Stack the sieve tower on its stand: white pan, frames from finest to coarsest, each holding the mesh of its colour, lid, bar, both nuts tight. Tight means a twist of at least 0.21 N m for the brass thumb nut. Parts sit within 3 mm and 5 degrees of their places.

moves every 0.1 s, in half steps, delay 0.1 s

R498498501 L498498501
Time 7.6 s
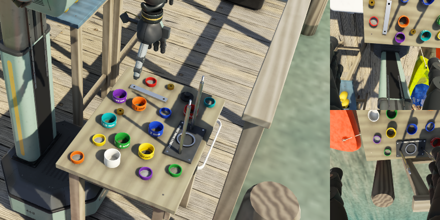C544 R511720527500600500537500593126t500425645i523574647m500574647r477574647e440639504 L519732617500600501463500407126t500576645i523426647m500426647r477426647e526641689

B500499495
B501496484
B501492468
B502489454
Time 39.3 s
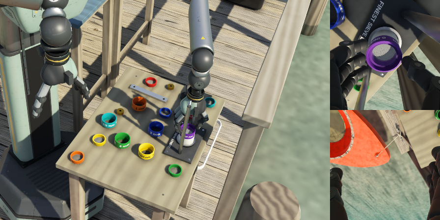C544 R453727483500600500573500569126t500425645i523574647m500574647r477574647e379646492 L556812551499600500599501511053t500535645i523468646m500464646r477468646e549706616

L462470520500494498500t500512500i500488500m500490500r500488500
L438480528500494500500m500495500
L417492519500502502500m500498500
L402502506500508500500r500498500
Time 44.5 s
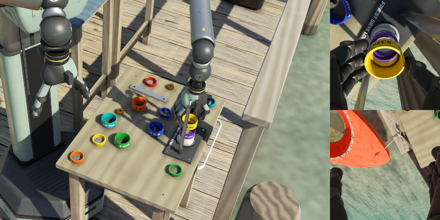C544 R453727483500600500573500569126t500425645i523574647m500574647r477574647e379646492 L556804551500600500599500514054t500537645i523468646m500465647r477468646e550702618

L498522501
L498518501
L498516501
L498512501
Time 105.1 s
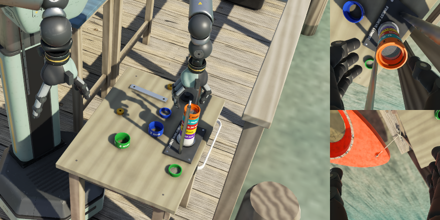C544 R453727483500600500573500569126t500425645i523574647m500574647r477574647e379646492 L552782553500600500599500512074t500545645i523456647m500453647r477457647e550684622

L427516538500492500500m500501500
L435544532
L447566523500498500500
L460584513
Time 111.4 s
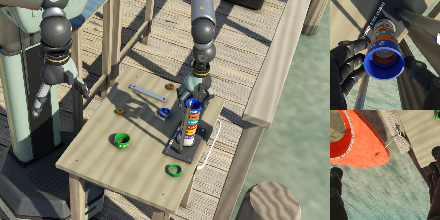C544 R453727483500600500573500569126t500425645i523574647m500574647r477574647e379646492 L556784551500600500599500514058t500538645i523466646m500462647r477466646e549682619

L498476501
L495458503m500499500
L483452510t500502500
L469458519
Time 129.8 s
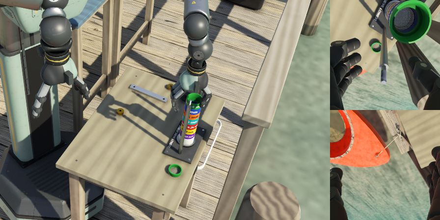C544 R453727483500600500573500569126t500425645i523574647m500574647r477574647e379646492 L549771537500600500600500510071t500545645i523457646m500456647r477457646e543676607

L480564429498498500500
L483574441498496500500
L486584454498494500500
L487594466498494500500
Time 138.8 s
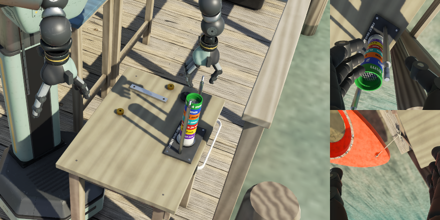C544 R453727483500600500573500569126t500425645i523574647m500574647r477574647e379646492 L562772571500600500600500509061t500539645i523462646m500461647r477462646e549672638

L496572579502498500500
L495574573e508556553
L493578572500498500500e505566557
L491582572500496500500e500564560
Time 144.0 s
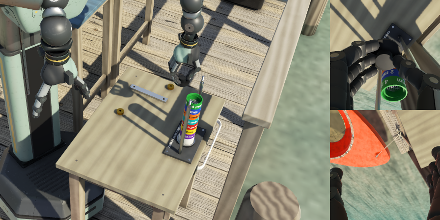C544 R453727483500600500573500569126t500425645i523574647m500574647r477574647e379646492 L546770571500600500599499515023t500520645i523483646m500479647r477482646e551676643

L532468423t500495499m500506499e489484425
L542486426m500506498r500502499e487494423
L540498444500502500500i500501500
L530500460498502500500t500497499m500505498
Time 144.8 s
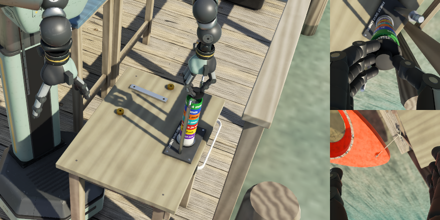C544 R453727483500600500573500569126t500425645i523574647m500574647r477574647e379646492 L556765550500600500599500514022t500519645i523484646m500479647r477484646e546671621

Lt500497499m500505499
Lt500496499i500501500m500506499r500501501
Lt500495499r500501500
L497498505m500506498
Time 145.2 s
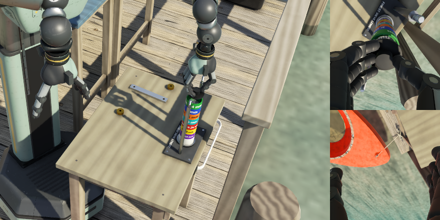C544 R453727483500600500573500569126t500425645i523574647m500574647r477574647e379646492 L556765550500600500599500514022t500520645i523483646m500480647r477483646e547671621

Lt500496499m500505498
Lt500498499r500499500
L500498502i500499500
Lt500499499m500504499
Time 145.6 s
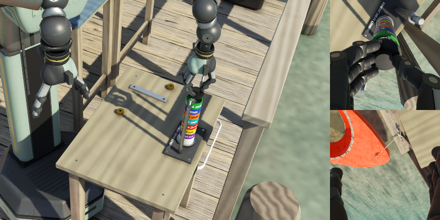C544 R453727483500600500573500569126t500425645i523574647m500574647r477574647e379646492 L556765551500600500599500514022t500519645i523484646m500479647r477483646e547671622

L498504501m500504499
L498514501t500497499m500505499
L499520504t500495499i500501500m500506499r500501500
L499520504t500494499i500502500
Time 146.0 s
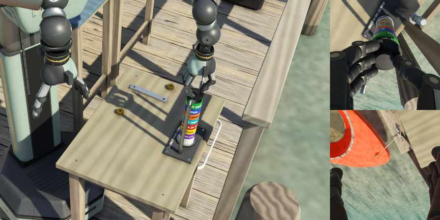C544 R453727483500600500573500569126t500425645i523574647m500574647r477574647e379646492 L556767551500600500599500514022t500520645i523483646m500480647r477483646e547672622

L500516502m500506498
L498514501t500496499i500501500
L498510501t500498499i500499500m500506498
Lm500505498r500499500
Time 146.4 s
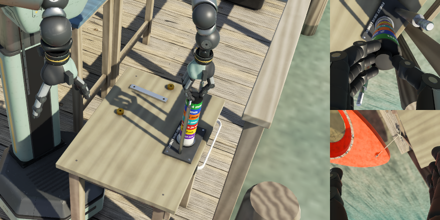C544 R453727483500600500573500569126t500425645i523574647m500574647r477574647e379646492 L556771551500600500599500514021t500519645i523485646m500479647r477484646e547675621

L500500502t500499499m500504499
Li500499500
hold
Lt500496499i500501500m500506499r500501500
Lt500495499
L500498502t500497499i500501500m500503499
Lt500501500i500499500m500500499r500499500
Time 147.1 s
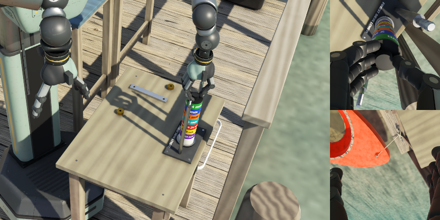C544 R453727483500600500573500569126t500425645i523574647m500574647r477574647e379646492 L556772551500600500599500514022t500519645i523484646m500480647r477483646e548675621

Lm500499500
Lt500502500i500498500r500498500
L498496501i500498500m500499500r500498500
Lt500502500i500497500m500499500r500498500
Lt500505500i500494500m500495500r500494500
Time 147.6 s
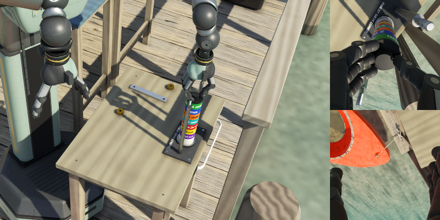C544 R453727483500600500573500569126t500425645i523574647m500574647r477574647e379646492 L556771551500600500599500514025t500521645i523482646m500478647r477482646e548675621

Lt500508500i500490500m500492500r500491500
L498488501t500510500i500489500m500492499r500489500
L497470503
L489462512500494500500m500498500
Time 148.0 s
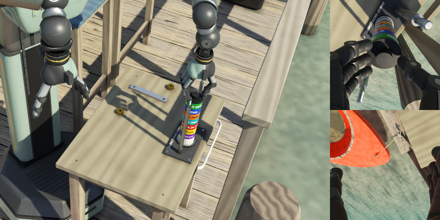C544 R453727483500600500573500569126t500425645i523574647m500574647r477574647e379646492 L556769551500600500599500514041t500529645i523472646m500471646r477472646e547674621

L474470525500488500500
L458488537500482500500e503492530
L446512547500476500500
L440532554500472500500
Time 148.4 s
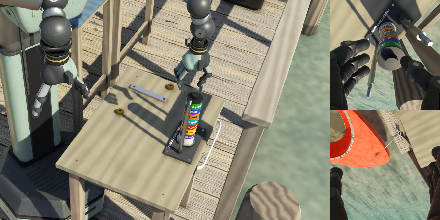C544 R453727483500600500573500569126t500425645i523574647m500574647r477574647e379646492 L550765557500600500597500524045t500532645i523469646m500469647r477469646e548671627

L443548560500470502500
L450556564500472502500
L456560566500472500500
L459562568500472500500e509532541
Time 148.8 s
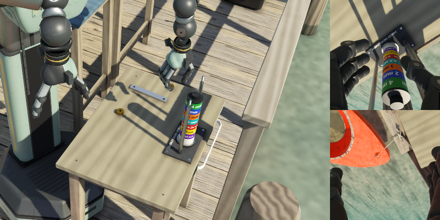C544 R453727483500600500573500569126t500425645i523574647m500574647r477574647e379646492 L539775568500600500590500543045t500532645i523469646m500469647r477469646e551678637

L461562571500472500500
L463562569500472500500
L465562568500472502500
L465562568500474502500
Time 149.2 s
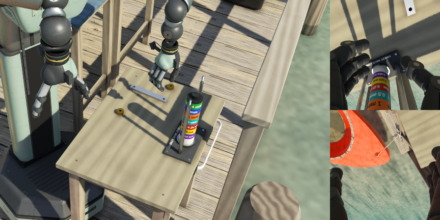C544 R453727483500600500573500569126t500425645i523574647m500574647r477574647e379646492 L530791585500600500577500564045t500532645i523469646m500469647r477469646e553686647

L465562568500474500500
L465564570500472500500e498552543
L465564568500472500500e493550546
L466562566500474500500e490550549
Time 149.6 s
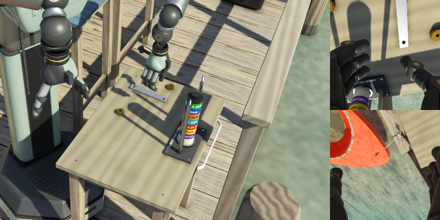C544 R453727483500600500573500569126t500425645i523574647m500574647r477574647e379646492 L523805601500600500562500578045t500532645i523469646m500469647r477469646e552696657

L468560566500476500500e485550554
L471554561500478500500e485538548
L479540544500482500500e488524532
L485524527500488500500e489520520
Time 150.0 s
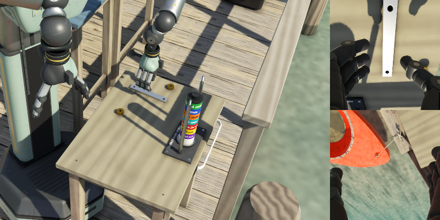C544 R453727483500600500573500569126t500425645i523574647m500574647r477574647e379646492 L517818614500600500547500588045t500532645i523469646m500469647r477469646e549706668

hold
L498500501
hold
hold
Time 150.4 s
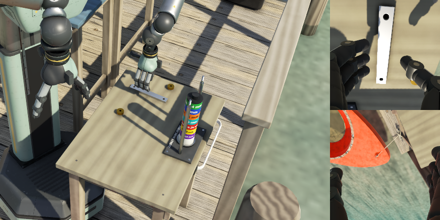C544 R453727483500600500573500569126t500425645i523574647m500574647r477574647e379646492 L516820616500600500544500590045t500532645i523469646m500469647r477469646e548709671

L498526500t500497500i500503500m500504500r500502500
L496552499t500493500i500506500m500507500r500506500
L498548501t500490500i500509500m500510500r500509500
L498532501t500488500i500511501m500511500r500511501
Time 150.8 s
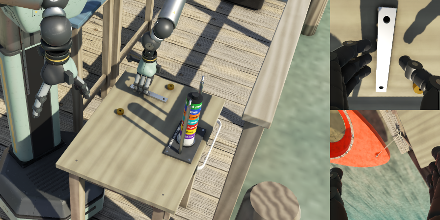C544 R453727483500600500573500569126t500425645i523574647m500574647r477574647e379646492 L516827616499600500544500590037t500529645i523473646m500474647r477473646e548711669

L498520500t500495500i500506501m500505500r500509501
L498514500t500495500i500504500m500505500r500504500
L500508502500502498500t500499500m500501500
Lt500494498i500503499m500503499r500502499
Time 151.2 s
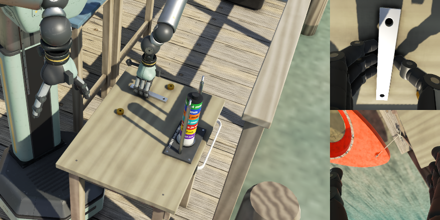C544 R453727483500600500573500569126t500425645i523574647m500574647r477574647e379646492 L516831616500600500544501590022t500522645i523481647m500481647r477481647e548714668

Lt500488496i500506498m500506498r500505498
Lt500485495i500507498m500507498r500507498
Lt500486495i500507498m500507498
Li500508498m500508498
hold
L501502504i500507498
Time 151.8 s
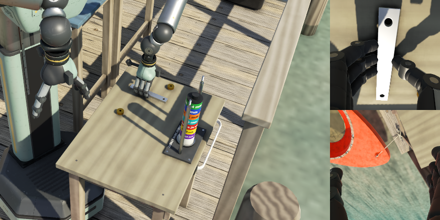C544 R453727483500600500573500569126t500425645i523574647m500574647r477574647e379646492 L516831616500600500545500590019t500519644i523482646m500482646r477482646e549714667

L505484497500504500500
L509462488500512500500
L515442473500522500500e509470488
L521432462500532500500t500488496m500507498e510464476
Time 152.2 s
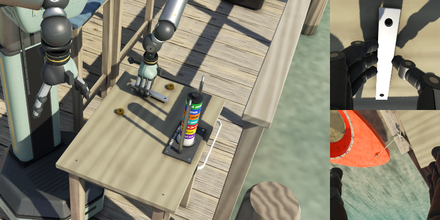C544 R453727483500600500573500569126t500425645i523574647m500574647r477574647e379646492 L517826614500600500550501586019t500519644i523482646m500482646r477482646e549712668

L525432455500536498500
L525434455500536498500
L525438455502536500500
L525440457502536500500t500489496i500505499m500506498
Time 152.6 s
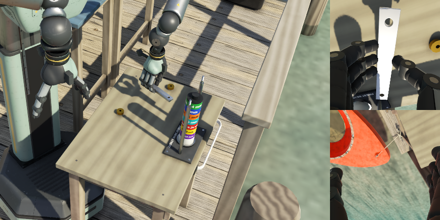C544 R453727483500600500573500569126t500425645i523574647m500574647r477574647e379646492 L523811604500600500571500570019t500519644i523482646m500482646r477482646e551705663

L527440457500534500500
L526442459500534500500r500505498
L525442457500536500500t500490496e505464468
L525442457500536500500
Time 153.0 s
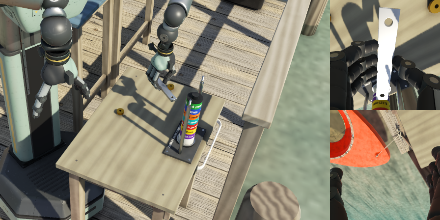C544 R453727483500600500573500569126t500425645i523574647m500574647r477574647e379646492 L529799594500600500588500548019t500519644i523482646m500482646r477482646e552699658

L527442457500534500500
L527442457500534500500e502458467
L527442457500534498500e499450461
L527440455500536498500e496444458
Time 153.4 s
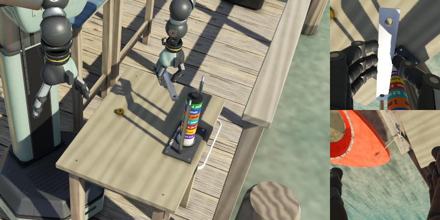C544 R453727483500600500573500569126t500425645i523574647m500574647r477574647e379646492 L535786584500600500597500523019t500519644i523482646m500482646r477482646e553690652

L529440455500536500500e493444461
L531438454500536500500e492450463
L531440454500534500500e490456463
L534440453500536500500e485448457
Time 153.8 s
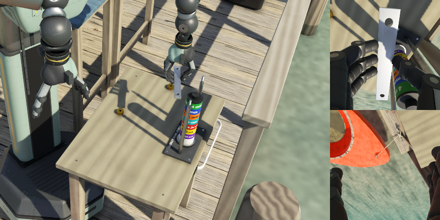C544 R453727483500600500573500569126t500425645i523574647m500574647r477574647e379646492 L542773574500600500600500495019t500519644i523482646m500482646r477482646e551679644

L538440453500536498500e483450457
L538438451499534498500e484460455
L530450460498528500500e486472462
L523464471500522500500
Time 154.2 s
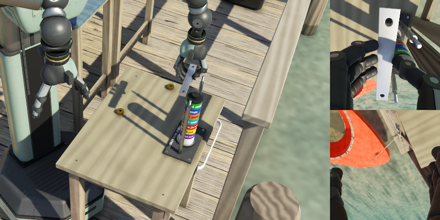C544 R453727483500600500573500569126t500425645i523574647m500574647r477574647e379646492 L549762564500600500596500472019t500519644i523482646m500482646r477482646e548668635

L513480487
hold
L499498504498500500500
hold
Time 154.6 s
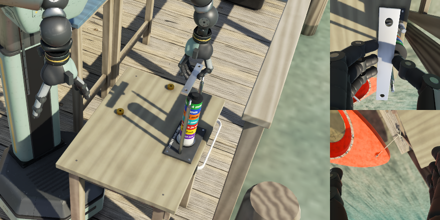C544 R453727483500600500573500569126t500425645i523574647m500574647r477574647e379646492 L553757560500600500593500463019t500519644i523482646m500482646r477482646e546665632

L498498501
L501498496
L515500479
L529504464
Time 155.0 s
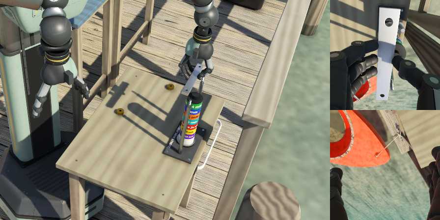C544 R453727483500600500573500569126t500425645i523574647m500574647r477574647e379646492 L554757559500600500593500462019t500519644i523482646m500482646r477482646e546666632

L521508472
L506508491500502500500
L498506501
L497502503
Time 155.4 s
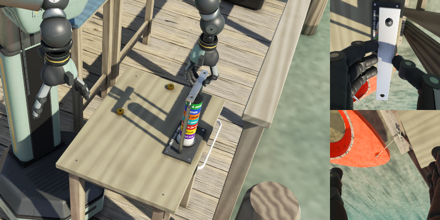C544 R453727482500600500573500569126t500425645i523574647m500574647r477574647e379646492 L558759554500600500592500462019t500519644i523482646m500482646r477482646e546667625

hold
hold
hold
L498498500
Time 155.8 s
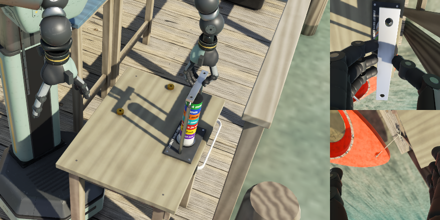C544 R453727483500600500573500569126t500425645i523574647m500574647r477574647e379646492 L557759554500600500592500462019t500519644i523482646m500482646r477482646e546667625

L498500500500498500500
L498502501
L498502501
L498504501
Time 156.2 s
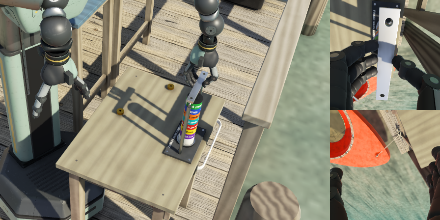C544 R453727483500600500573500569126t500425645i523574647m500574647r477574647e379646492 L557760554500600500593500463019t500519644i523482646m500482646r477482646e546667625

L498504501
hold
L498500501
hold
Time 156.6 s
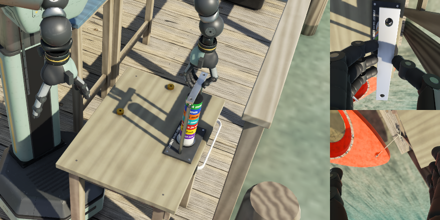C544 R453727483500600500573500569126t500425645i523574647m500574647r477574647e379646492 L557761554500600500593500463019t500519644i523482646m500482646r477482646e546668625

hold
L498508501
L499518504
L500522502
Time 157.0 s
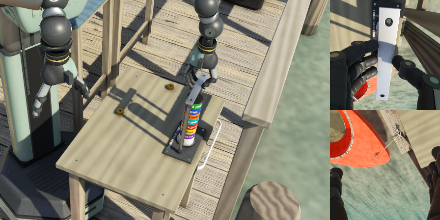C544 R453727483500600500573500569126t500425645i523574647m500574647r477574647e379646492 L557763554500600500593500463019t500519644i523482646m500482646r477482646e546669625

L500520502
L498516501
L498512501
L498508501
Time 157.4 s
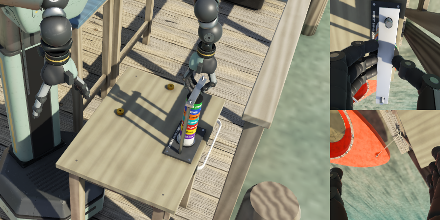C544 R453727483500600500573500569126t500425645i523574647m500574647r477574647e379646492 L557767554500600500593500463019t500519644i523482646m500482646r477483646e547671624

L498506501
Lt500488496i500506498m500507498r500506498
Li500507498
hold
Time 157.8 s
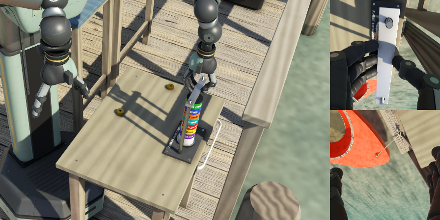C544 R453727483500600500573500569126t500425645i523574647m500574647r477574647e379646492 L557767554500600500593500463019t500519644i523482646m500483646r477483645e547671624

L498502501502502499500
hold
L496502501504502499500
L496502501505500497500
